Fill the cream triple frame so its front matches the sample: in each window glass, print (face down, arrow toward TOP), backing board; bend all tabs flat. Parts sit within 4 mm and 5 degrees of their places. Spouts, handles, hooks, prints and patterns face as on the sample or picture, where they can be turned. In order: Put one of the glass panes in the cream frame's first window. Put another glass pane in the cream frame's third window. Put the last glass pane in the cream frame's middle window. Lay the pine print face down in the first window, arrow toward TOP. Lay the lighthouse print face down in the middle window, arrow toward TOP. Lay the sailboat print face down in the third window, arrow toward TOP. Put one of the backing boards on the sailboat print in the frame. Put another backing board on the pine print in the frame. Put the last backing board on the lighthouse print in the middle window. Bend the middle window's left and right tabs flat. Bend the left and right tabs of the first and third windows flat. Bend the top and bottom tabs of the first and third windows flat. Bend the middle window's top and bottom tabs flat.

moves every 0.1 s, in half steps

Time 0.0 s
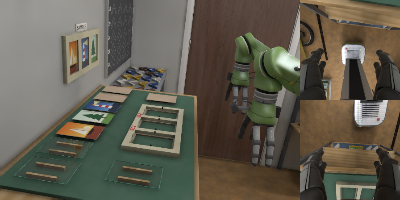C520 R594598509500600500493500400126t518426647i518574647m482574647r482426647e660561480 L580598419500600500507500600126t518574647i518426647m482426647r482574647e647552385

R502498499 L502500499
R502498501 L501498498
R501500502502498501500 L499498498499500502500
R501498511506496500500 L491498494497500505500
R501498519511494499500 L485498488496500507500
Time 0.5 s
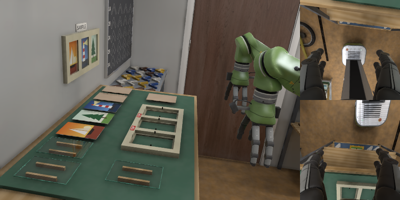C520 R594598511500600503495503400126t518426647i518574647m482574647r482426647e660561480 L579598418498600498507502600126t518574647i518426647m482426647r482574647e647552385

R500496531515492498500e498496501 L474496481493502511500
R499494543519488499500e498494501 L465496476490502516500
R498490555525482498500e496496501 L454492469486502521500
R495484565532478496500 L444488461483502525500
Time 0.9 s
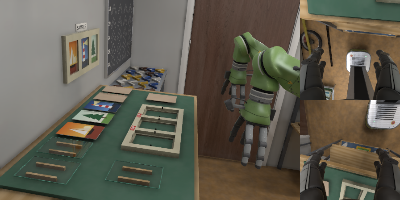C520 R593597519501599515504515401126t518426647i518574647m482574647r482426647e659560481 L571597413488599492508509599126t518574647i518426647m482426647r482574647e646553385

R493476573539476494500 L435482456482502528500
R491470580543474493500 L426474452479502532500
R488462584545474493500 L422466451476504535500
R484452583546472491500 L422460449476506535500
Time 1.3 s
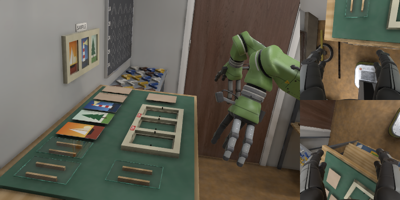C520 R590589539500588547525545415126t518426647i518574647m482574647r482426647e657561482 L553591402464590477506527596126t518574647i518426647m482426647r482574647e644555386

R482446578546472489500 L424454451476506535500
R479440573547472487500 L425448454476506537500
R476436568547472487500 L428442458476506537500
R474430561547472486500 L430436461476506537500
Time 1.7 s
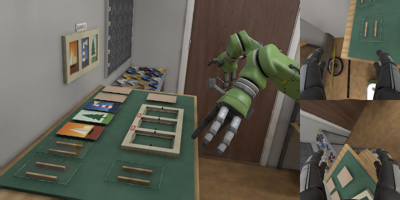C520 R585576556495569573546566441126t518426647i518574647m482574647r482426647e654562483 L536579392442573465501544590126t518574647i518426647m482426647r482574647e641557387

R471424556547474486500 L433430464474508537500
R468420550548474484500 L436428469474510537500
R465416540548474484500 L439422474474512537500
R462414534548474482500 L442418477472512536500
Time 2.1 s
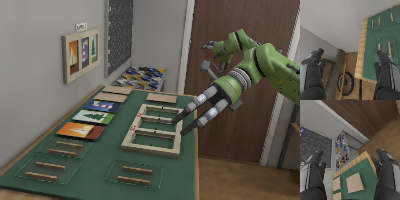C520 R578559567487542590564573475126t518426647i518574647m482574647r482426647e652563484 L521563385423548458494559580126t518574647i518426647m482426647r482574647e638558387

R460412525548474482500 L448416484472512536500
R458410518548474482500 L451412491472514536500
R454412509549476480500 L455412497472516534500
R452412502551476480500 L460410502471516534500
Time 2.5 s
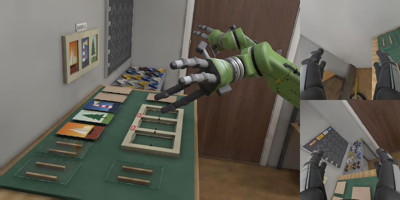C520 R567539570474512596576564512126t518426647i518574647m482574647r482426647e649564485 L510544384410519460485572568126t518574647i518426647m482426647r482574647e635559388

R450414493551476480500 L464414509471518532500
R450414485549478478500 L469414517469520531500
R449418474549478478500 L473416524467520531500
R447420467552478476500 L478418529468522529500
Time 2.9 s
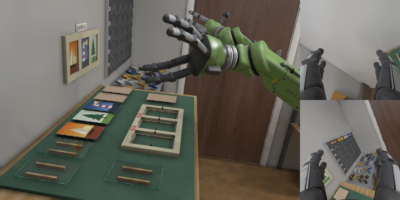C520 R555521567459484590580540544126t518426647i518574647m482574647r482426647e647564485 L503525389405491472476581553126t518574647i518426647m482426647r482574647e632560388

R447426459552478476500 L482426537466524526500
R447430451552480476500 L487430542464524526500
R444438444554480477500 L491438549464526526500
R444444438554480477500 L494444554463528523500
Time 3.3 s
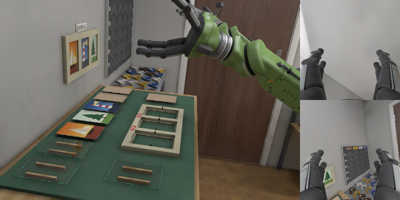C520 R542506556442462572577504564126t518426647i518574647m482574647r482426647e645563486 L499510399405469494469588536126t518574647i518426647m482426647r482574647e629559387

R445452432554480475500 L499456560460528518500
R447460426554480475500 L502464563461528517500
R450470423554480475500 L506474564459528514500
R451478419554480475500 L508488562458530512500
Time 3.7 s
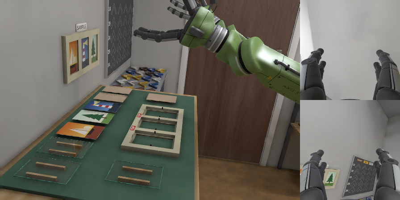C520 R530498539426451546565464567126t518426647i518574647m482574647r482426647e643561487 L500503414411460523463592516126t518574647i518426647m482426647r482574647e629548386

R453490417554482475500e498488501 L510502563458530510500e498440493
R454500416556482475500e496496501 L513514561457530505500e489470495
R458506415556482475500 L512528557456528501500e486484496
R452526407562480469500 L512540551455526499500e485490496
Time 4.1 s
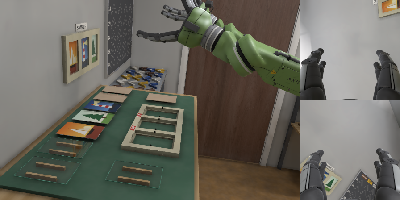C520 R520498521413454516548429553126t518426647i518574647m482574647r482426647e642558487 L502507427420469552461592495126t518574647i518426647m482426647r482574647e628540385

R460536415560480470500e486508505 L512548540455526497500e483498495
R471534422557480473500 L516554533456526495500e481504495
R478538426556480475500e491492504 L516556525456524493500e481506495
R483548429556480477500e493492504 L518564517455522490500e481508495
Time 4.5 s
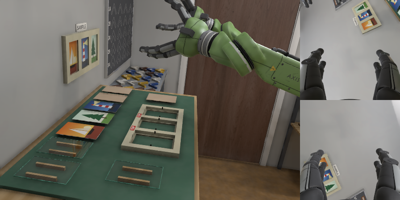C520 R513508504405471488526406523126t518426647i518574647m482574647r482426647e639558488 L505520435431492571461588472126t518574647i518426647m482426647r482574647e625541384

R486556434554480477500 L519566507457520489500
R490560442554480475500 L519570499458518487500
R497566450554480475500 L519574491458516487500
R501570457554480477500 L520572480458516487500
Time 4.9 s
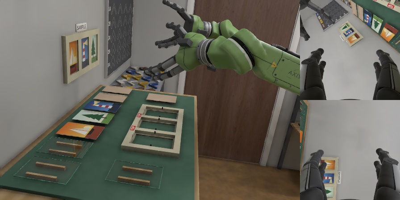C520 R510522491405496468508401487126t518426647i518574647m482574647r482426647e637557488 L509537434440521577464579451126t518574647i518426647m482426647r482574647e622540383

R508574463554480477500 L522572473458514485500
R514576471552480474500 L521572466459512483500
R518576480550480474500 L524568457459510481500
R522576487550478476500 L526566449459510481500
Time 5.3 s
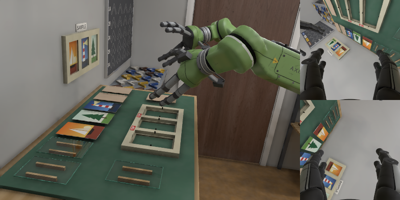C520 R513540486413527460496413451126t518426647i518574647m482574647r482426647e635556489 L514553426451550571468566432126t518574647i518426647m482426647r482574647e620537382

R526576496550478476500 L525562445459510481500
R530574504548478473500 L524558438459508481500
R536572512546478473500 L528554431459506481500
R539566518546478473500 L529550427460506479500
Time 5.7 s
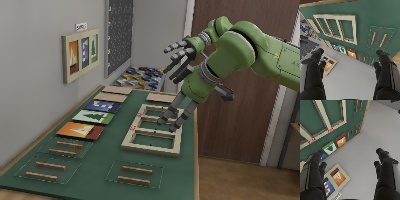C520 R520557487427556461492436423126t518426647i518574647m482574647r482426647e633554489 L519566412463575555471548417126t518574647i518426647m482426647r482574647e618535380

R543562526546478473500e503444497 L531546421460506479500e475536493
R546556531544478472500e507450496 L532540417462504480500e477534494
R551552536544478472500e496470499 L533534414461502482500e488512497
R549546542543478472500 L533526414462502480500
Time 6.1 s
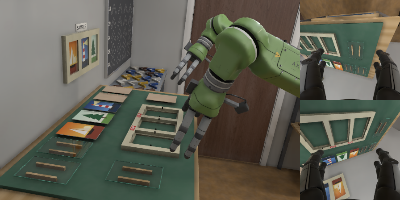C520 R530570495446580474496466406126t518426647i518574647m482574647r482426647e633546489 L526575393477592532474526407126t518574647i518426647m482426647r482574647e615538379

R548538546540480473500 L532518417464502480500
R546532545536482474500 L530512423467502483500
R543522542531484477500 L528508433471500484500
R536514536526486480500 L523502444476500488500
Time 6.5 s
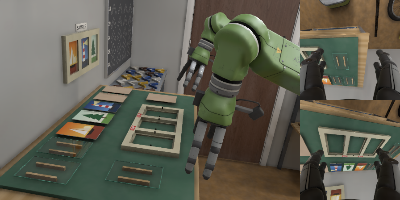C520 R539576503462592487505488401126t518426647i518574647m482574647r482426647e632544489 L531578378487598513476510404126t518574647i518426647m482426647r482574647e614536378

R527508530521490485500 L518498455482500491500
R521506522516492488500 L515500467486500492500
R517502515511496490500 L510500478491500496500
R511500507505498495500 L507500489495500497500
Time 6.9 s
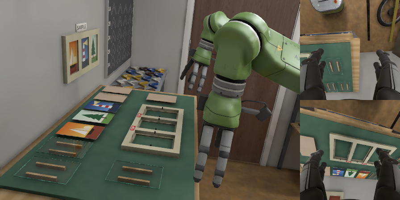C520 R544578509472596496510499401126t518426647i518574647m482574647r482426647e631543489 L534578370493600503476501403126t518574647i518426647m482426647r482574647e613535377

L505498495
L502498499
R502500501
hold
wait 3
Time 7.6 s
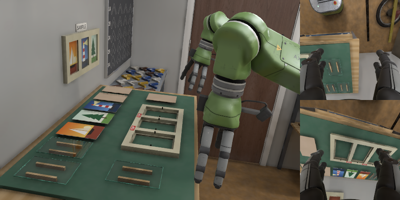C520 R544578509472596497510500401126t518426647i518574647m482574647r482426647e631543489 L534578369494600502476500403126t518574647i518426647m482426647r482574647e613535377

R504498499 L504496501
hold
hold
hold
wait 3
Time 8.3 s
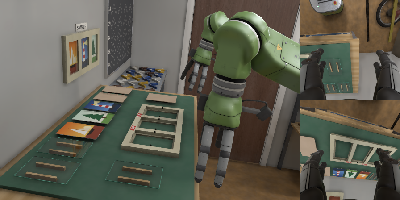C520 R544578509472596497510500401126t518426647i518574647m482574647r482426647e631543489 L534578369494600502476500403126t518574647i518426647m482426647r482574647e613534377

B502499500
B508496498
R502498501 L502500501 B517492496
B527488495
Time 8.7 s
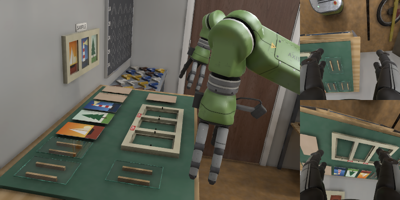C520 R543577511472596497510500400126t518426647i518574647m482574647r482426647e628543491 L532577371493600502475500403126t518574647i518426647m482426647r482574647e609535379

B535484494
B542481492
B547479490
B550477490
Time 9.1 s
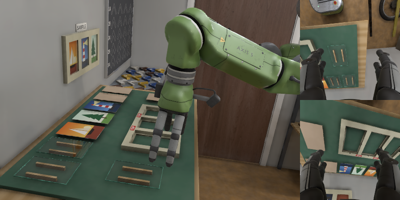C520 R524578525472596498507500400126t518426647i518574647m482574647r482426647e613543501 L510578386494600502473500404126t518574647i518426647m482426647r482574647e592535390

B552476490
B552476490
B550477490
B547479491
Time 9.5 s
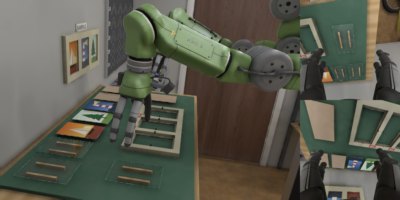C520 R506578542472596499504500400126t518426647i518574647m482574647r482426647e595543515 L488578403494600502470500405126t518574647i518426647m482426647r482574647e570535404

L504498499 B543481492
B536484493
B528487494
B520491496
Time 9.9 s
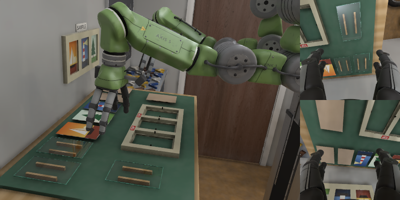C520 R494578553472596499502500400126t518426647i518574647m482574647r482426647e581543525 L473578415494600502468500405126t518574647i518426647m482426647r482574647e554535414

B511495498
hold
hold
hold
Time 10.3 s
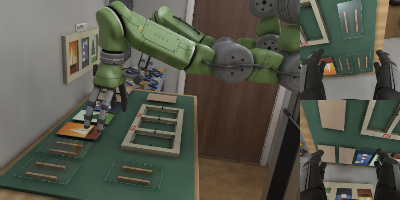C520 R494577554472596499502500400126t518426647i518574647m482574647r482426647e579543527 L473577415494600502468500405126t518574647i518426647m482426647r482574647e552535416

hold
hold
hold
hold
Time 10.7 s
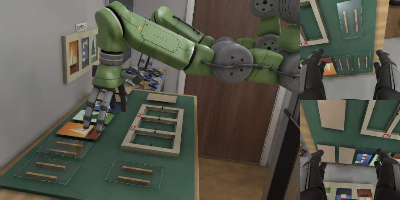C520 R493578554472596499502500400126t518426647i518574647m482574647r482426647e579543527 L472578415494600502468500405126t518574647i518426647m482426647r482574647e551535416

hold
hold
hold
R502500499 L502500499
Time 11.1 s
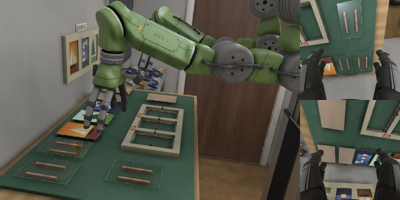C520 R494578554472596499502500400126t518426647i518574647m482574647r482426647e579543527 L473578415494600502468500405126t518574647i518426647m482426647r482574647e551535416

R500510500e496510501 L500510500e496510501
R500526500e498526501 L500526500e498526501
R502540501e498538499 L502538501e498540499
R502540501e498542499 L502540501e498542499
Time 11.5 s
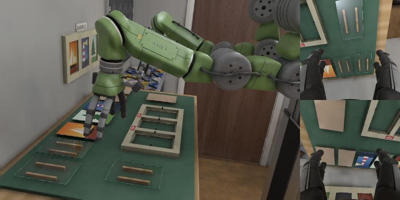C520 R494584554472596499502500400126t518426647i518574647m482574647r482426647e579548527 L472584415494600502468500405126t518574647i518426647m482426647r482574647e551540416

R502532499e498536501 L504532501e498536499
R502516499e498520501 L504516499
hold
hold
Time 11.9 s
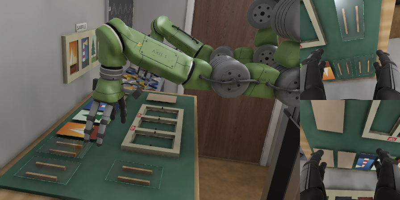C520 R493587554472596499502500400126t518426647i518574647m482574647r482426647e579553527 L472587415494600502468500405126t518574647i518426647m482426647r482574647e551544416

hold
hold
L500500500t500498500i500502500m500502500r500498500
L498502499t500493500i500507500m500507500r500493500
L493504496500498500500t500488500i500512500m500512500r500488500
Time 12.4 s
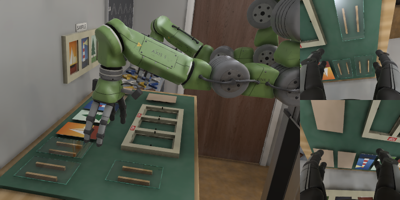C520 R493587554472596499502500400126t518426647i518574647m482574647r482426647e579553527 L472588415494600502468500405126t518571647i518429647m482429647r482571647e551544416

L486508492501496498500t500493501i500504501m500504501r500496501
L476514490499496498500t500487503i500520504m500520504r500480504
L468520488499494498500t500501500i500503500m500503500r500497500
L461526484499492498500t500502498i500500498m500500498r500500498
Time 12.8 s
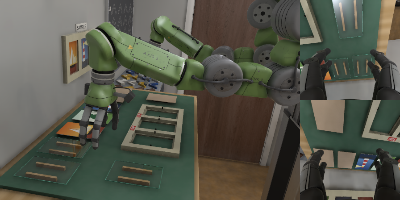C520 R494587554472596499502500400126t518426647i518574647m482574647r482426647e579553527 L467591413496600502471500404098t518559649i518444650m482444650r482556650e545544416

L456530480499492496500t500503498i500495497m500495497r500505497
L454532480499492496500t500493501i500509501m500509501r500491501
L452532479499492498500t500478501i500531500m500531500r500469500
L452532479499492498500t500500499i500497499m500497499r500503499
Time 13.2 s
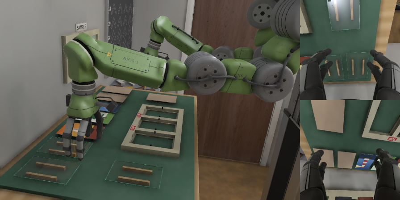C520 R493588554472596499502500400126t518426647i518574647m482574647r482426647e579553527 L457598409500600501477501403086t518553648i518451648m482451648r482549648e534542414

L453532482499492498500i500488498m500488498r500512498
L459532483499492498500
L465534485498492499500
L474530489498494499500
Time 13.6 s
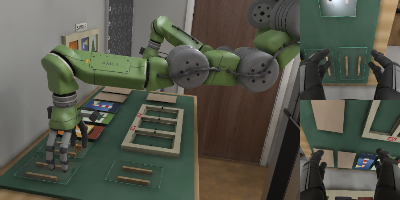C520 R493588553472596499502500400126t518426647i518574647m482574647r482426647e579553527 L447605406503600500483501402104t518560646i518440647m482440647r482560647e523538412

L483524493
R504498501 L491516496
L497510497
hold
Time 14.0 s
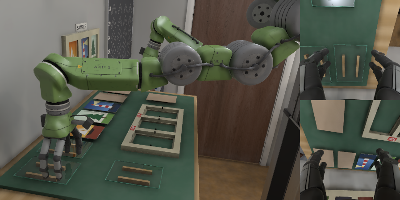C520 R494587554472596499502500400126t518426647i518574647m482574647r482426647e579553527 L444610404504600500484500401105t518560646i518439647m482439647r482561647e519537411

hold
hold
L502504501
L502508501498498499500
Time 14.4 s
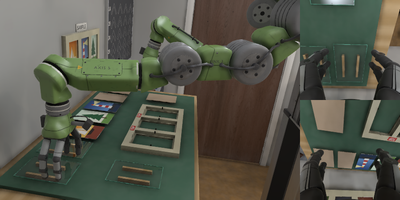C520 R494587554472596499502500400126t518426647i518574647m482574647r482426647e579553527 L444611404503600500484500401105t518560646i518439647m482439647r482561647e519537411

L502514501
L500518500
L502520501
L504520499
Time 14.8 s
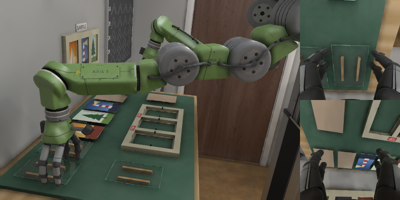C520 R494587554472596499502500400126t518426647i518574647m482574647r482426647e579553527 L444615404504600499485500401105t518560646i518439647m482439647r482561647e517537411

L504516499
L504510501
L504504501
hold
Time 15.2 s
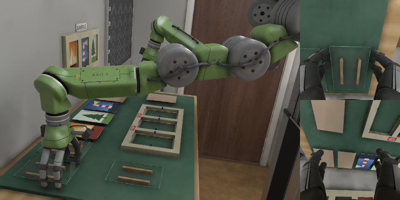C520 R494587554472596499502500400126t518426647i518574647m482574647r482426647e579553527 L444617404504600499485500401105t518560646i518439647m482439647r482561647e517538411

hold
Lt500496500i500503500m500503500r500497500
Lt500493500i500505500m500505500r500495500
Lt500494500i500505500m500505500r500495500
Lt500497500i500505500m500505500r500495500
Lt500503500i500500501m500501500r500495500
Lt500499501i500505501m500505501r500495501
Lt500496501i500508501m500508501r500493501
L504492501t500496501i500509501r500492501
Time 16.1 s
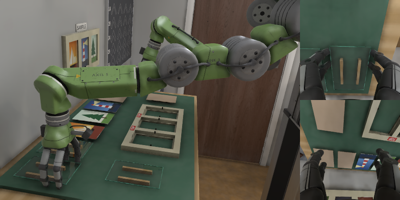C520 R494587554472596499502500400126t518426647i518574647m482574647r482426647e579553527 L444617404504600499485500401097t518557647i518444647m482444647r482556647e517538411

L504484499
L504472499
L506462502i500507501
L504466501
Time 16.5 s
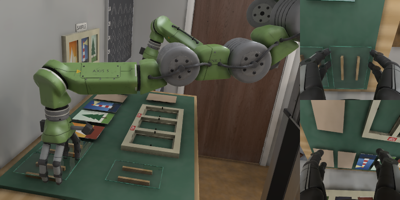C520 R493587554472596499502500400126t518426647i518574647m482574647r482426647e579553527 L444612404504600499485499401096t518557647i518444647m482444647r482556647e518537411

L504478501
L504488501
hold
hold
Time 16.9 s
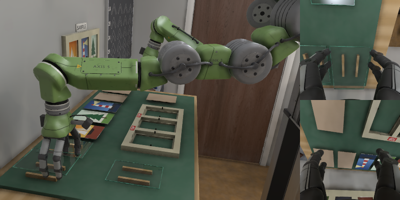C520 R494587554472596499502500400126t518426647i518574647m482574647r482426647e579553527 L444610404504600499485500401096t518557647i518444647m482444647r482556647e518536411

L502492499
L504486499
L510478503
L514476508
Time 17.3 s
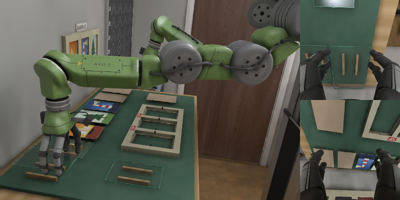C520 R493587554472596499502500400126t518426647i518574647m482574647r482426647e579553527 L444607404504600499485499401096t518557647i518444647m482444647r482556647e519536411

L523480514
L532486521
L540494527501500498500
L549496534501500496500
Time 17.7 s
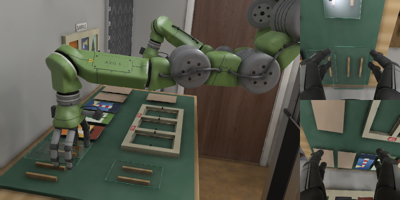C520 R494587554472596499502500400126t518426647i518574647m482574647r482426647e579553527 L451605409504600499485500401096t518557647i518444647m482444647r482556647e525539414

L560498540
L569498545499500496500
L579498552499500496500
L586498558500500494500
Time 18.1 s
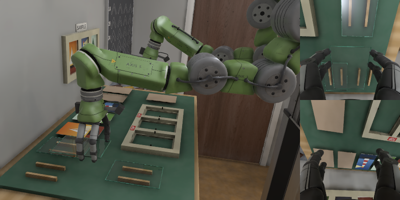C520 R494587554472596499502500400126t518426647i518574647m482574647r482426647e579553527 L466604419506600498485499401096t518557647i518444647m482444647r482556647e538544418

L593498564e571522523
L595498564502500494500
L597500565502500492500
L595500564500500492500e566510515
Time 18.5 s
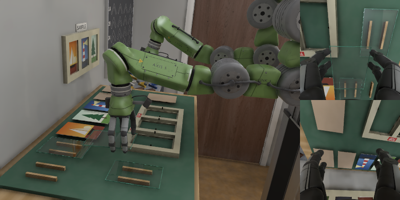C520 R494587554472596499502500400126t518426647i518574647m482574647r482426647e579553527 L486604433509600498485500401096t518557647i518444647m482444647r482556647e555547422

Re498500501 L595500564500500494500e562524514
L591500563500498494500
L584498557502498494500
L578498551502500494500
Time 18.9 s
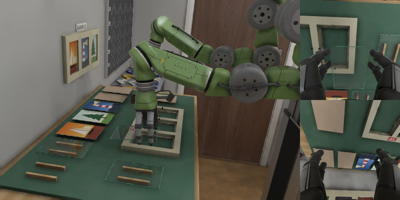C520 R494587554472596499502500400126t518426647i518574647m482574647r482426647e579553527 L504604445512599498485500401096t518557647i518444647m482444647r482556647e569550424

L569500545502500494500
L558502538500500494500
L548506531500500492500
L537508526500500492500
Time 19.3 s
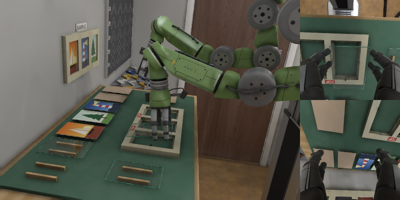C520 R494587554472596499502500400126t518426647i518574647m482574647r482426647e579553527 L516604453516599497485500401096t518557647i518444647m482444647r482556647e576552424

L526510517500500492500
L518510511500500492500
L511508505500500494500
L506504502501500496500
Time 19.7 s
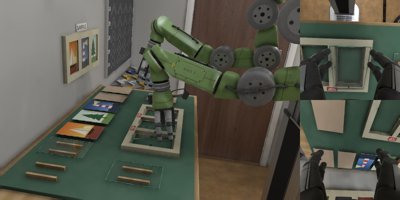C520 R494588554472596499502500400126t518426647i518574647m482574647r482426647e579553527 L519606455521598497485500401096t518557647i518444647m482444647r482556647e576552425

hold
L502500501
L502500501500500500500
hold
